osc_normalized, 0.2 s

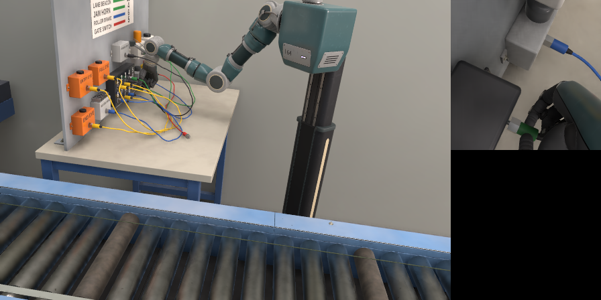R 396 -634 912, 54 15 -83, -59 -64 -50, 0, tips 16 38 105, 18 60 108, 6 45 63, -10 43 56, -22 42 51. Base. Camera 1139 989 1486, -56 -71 -43, -81 58 9

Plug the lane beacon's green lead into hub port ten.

[0.016, -0.002, 0.001, 0.000, 0.000, 0.000, 1.00, 0.000, 0.000, 0.000, 0.000, 0.000, 0.000, 0.000, 0.000, 0.000, 0.000, 0.000, 0.000, 0.000, 0.000, 0.000, 0.000, 0.000, 0.000]
